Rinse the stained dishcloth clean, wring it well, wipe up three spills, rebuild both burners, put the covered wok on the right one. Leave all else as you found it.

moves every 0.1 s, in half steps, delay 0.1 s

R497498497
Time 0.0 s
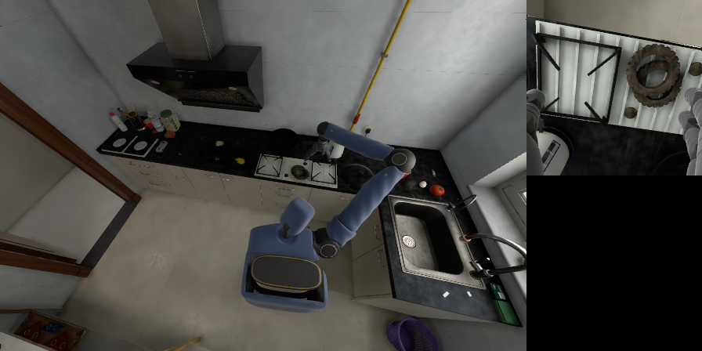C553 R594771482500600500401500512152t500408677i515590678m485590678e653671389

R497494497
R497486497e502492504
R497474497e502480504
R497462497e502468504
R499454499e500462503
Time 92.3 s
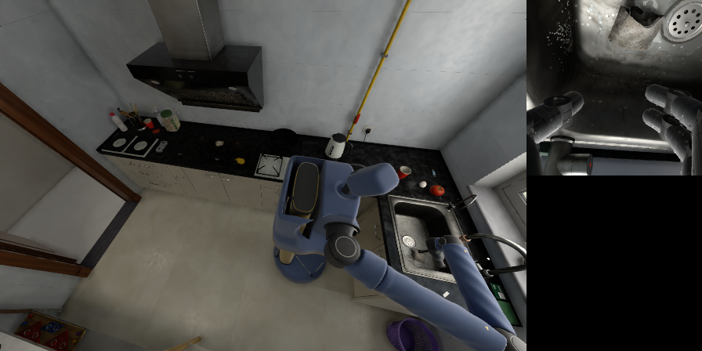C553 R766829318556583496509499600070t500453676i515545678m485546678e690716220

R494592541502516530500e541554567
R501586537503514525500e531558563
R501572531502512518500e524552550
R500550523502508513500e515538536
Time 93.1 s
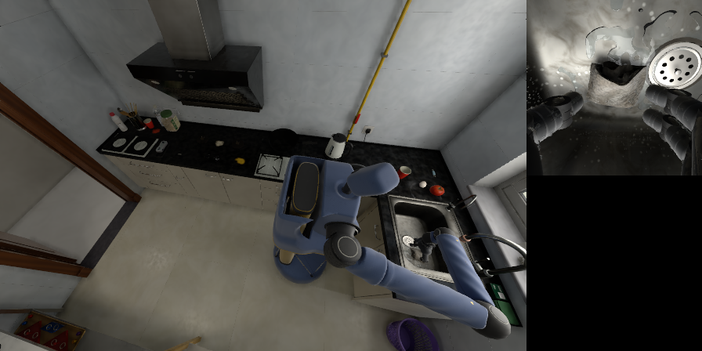C553 R765854327533594492522500597070t500453676i515545678m485546678e701731240

hold
hold
hold
R499498499
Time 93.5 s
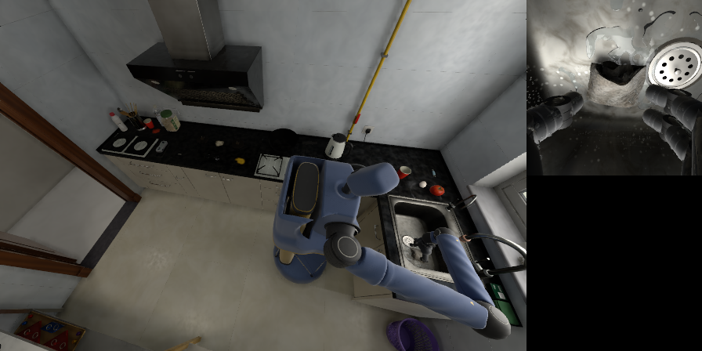C553 R765854327534594492522500597070t500453676i515545678m485546678e701731240

hold
hold
hold
hold
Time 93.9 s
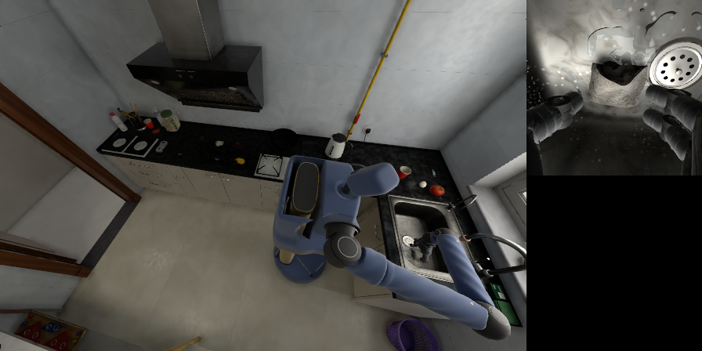C553 R765854327534594492522500597070t500453676i515545678m485546678e701731240

hold
hold
hold
hold
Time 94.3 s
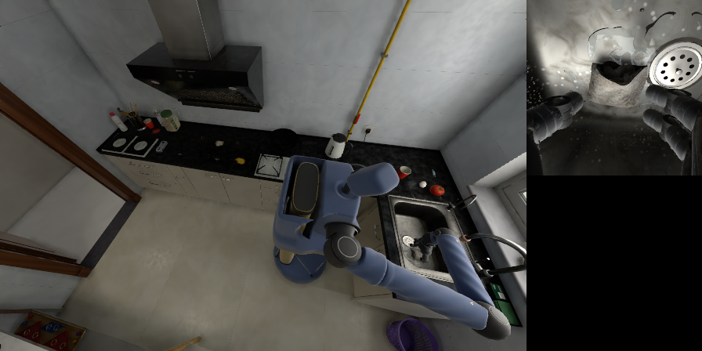C553 R765854327534594492522500597070t500453676i515545678m485546678e701731240

hold
hold
hold
hold
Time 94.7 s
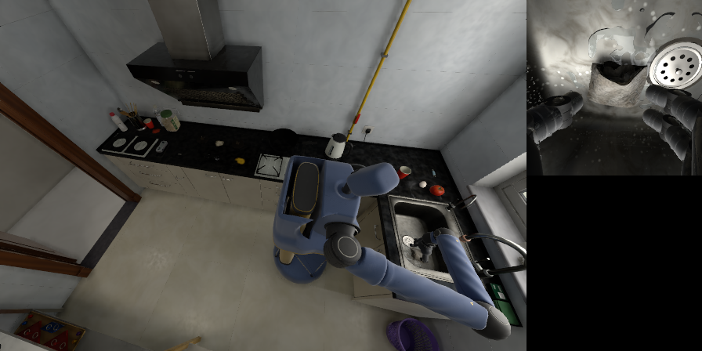C553 R765854327534594492522500597070t500453676i515545678m485546678e701731240

hold
hold
hold
hold
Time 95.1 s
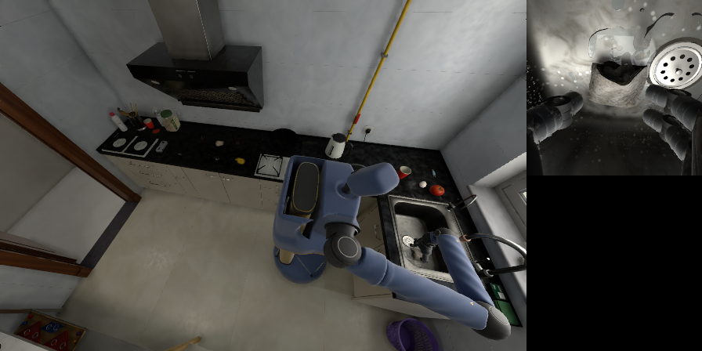C553 R765854327534594492522500597070t500453676i515545678m485546678e701731240

hold
hold
hold
hold
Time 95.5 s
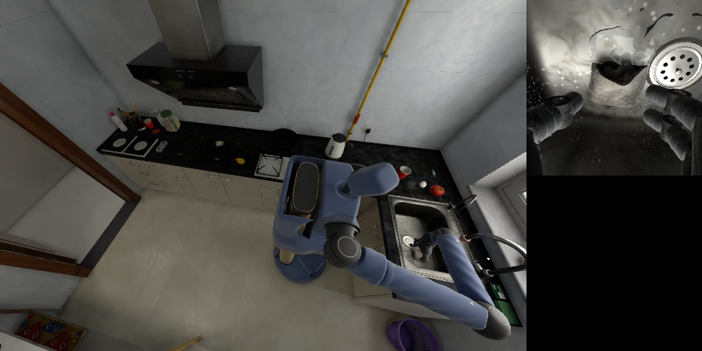C553 R765854327534594492522500597070t500453676i515545678m485546678e701731240

hold
hold
hold
hold
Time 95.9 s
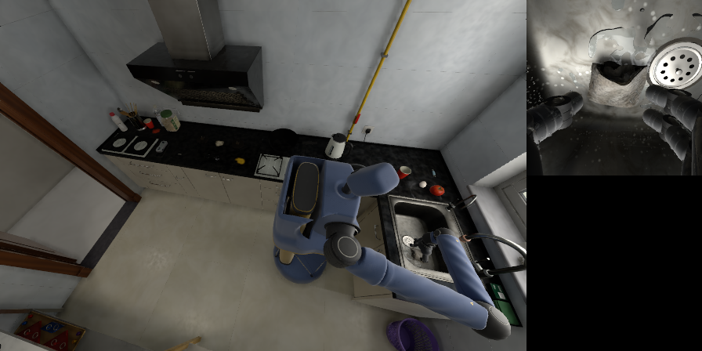C553 R765854327534594492522500597070t500453676i515545678m485546678e701731240

hold
hold
hold
hold
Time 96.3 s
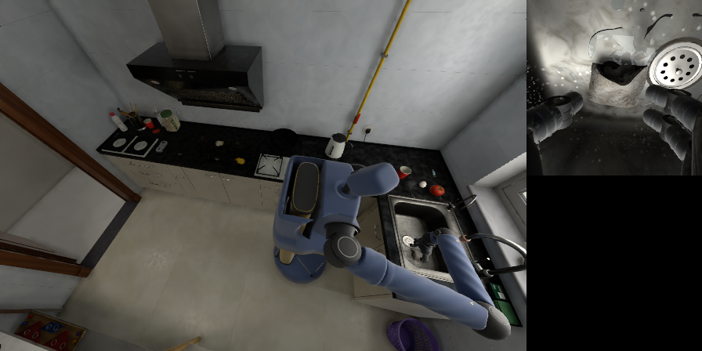C553 R765854327534594492522500597070t500453676i515545678m485546678e701731240

hold
hold
hold
hold
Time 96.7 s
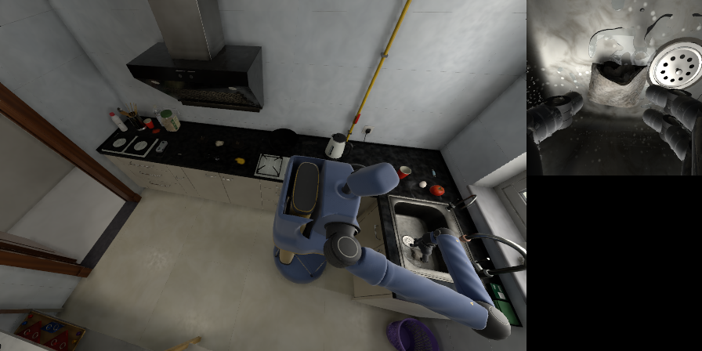C553 R765854327534594492522500597070t500453676i515545678m485546678e701731240

hold
hold
hold
hold
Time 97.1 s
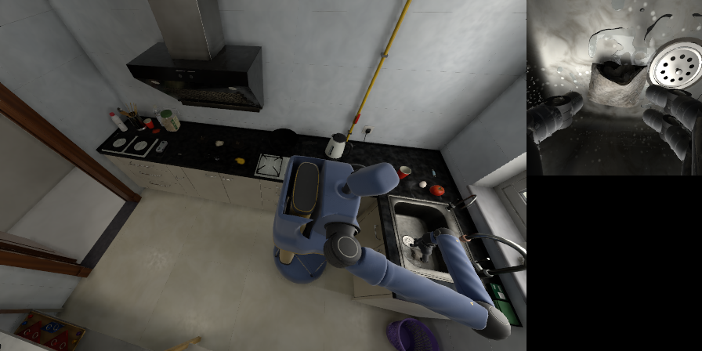C553 R765854327534594492522500597070t500453676i515545678m485546678e701731240

hold
hold
hold
hold
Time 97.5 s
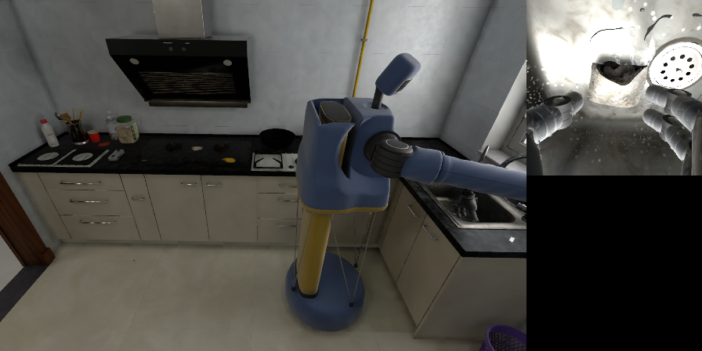C532 R809757549534594500501500600070t500453676i515545678m485546678e765634450

hold
hold
hold
hold
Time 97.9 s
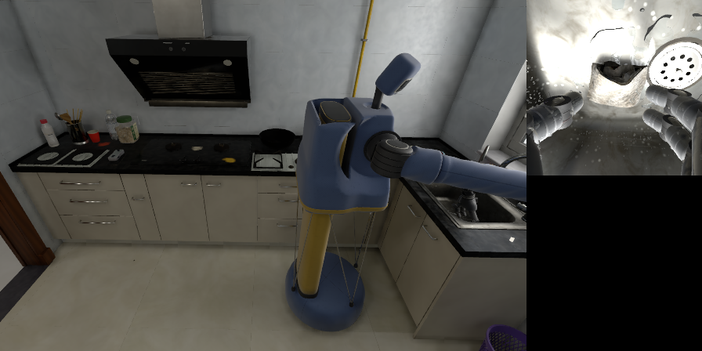C532 R809757549534594500501500600070t500453676i515545678m485546678e765634450

hold
R511518502
R521538503
R526554502
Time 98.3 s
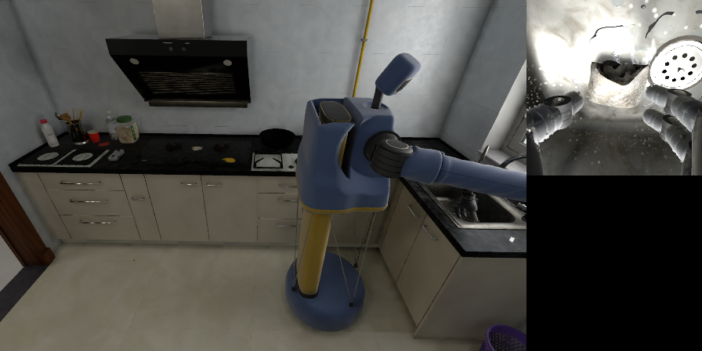C532 R810760549534594500501500600070t500453676i515545678m485546678e765635450

R523554502
R518550502e498532511
R511540502
R504522502
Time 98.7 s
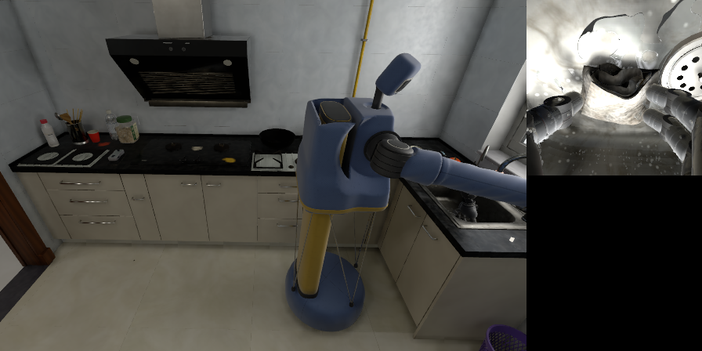C532 R815771549534594500501500600070t500453676i515545678m485546678e765642453

hold
Ri500502501
R500506500
hold
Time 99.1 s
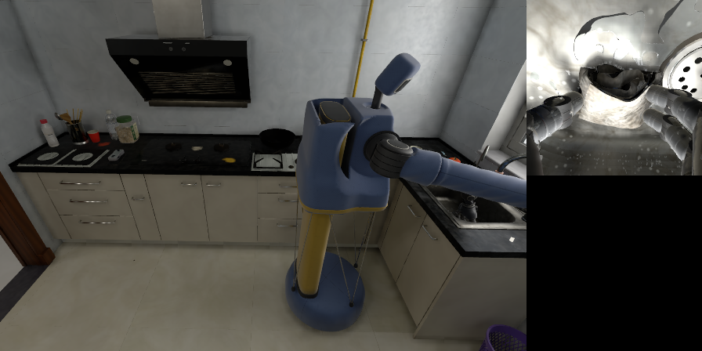C532 R815772549534594501501499600070t500453676i515544677m485546678e765644452

Ri500502502
Ri500503502
Rt500505500i500496501m500495500
Ri500495501
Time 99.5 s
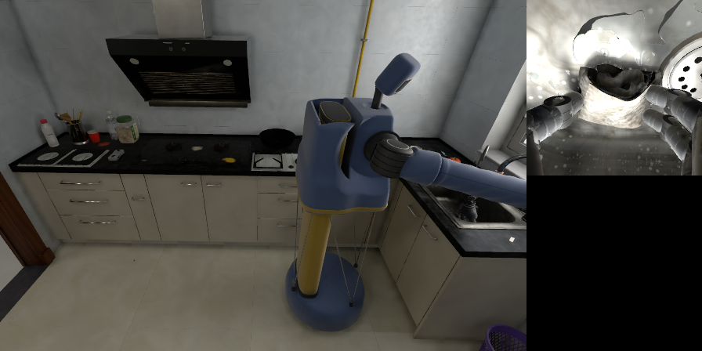C532 R815772549534594501501498600070t500453676i515544677m485546678e765644452

Rt500505500m500495500
Rt500505500m500495500
Rt500505500i500495501m500495500
Rt500505500m500494500
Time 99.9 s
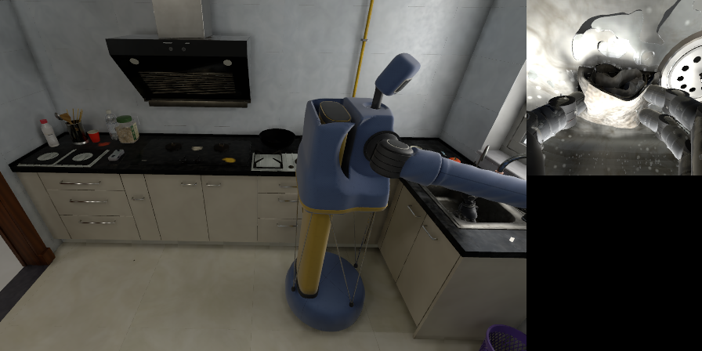C532 R816772549534594501501498600060t500459677i515542677m485540678e765644452

Rt500505500i500500501m500494500
Rt500505500m500494500
Rt500505500m500494500
Rt500505500m500494500
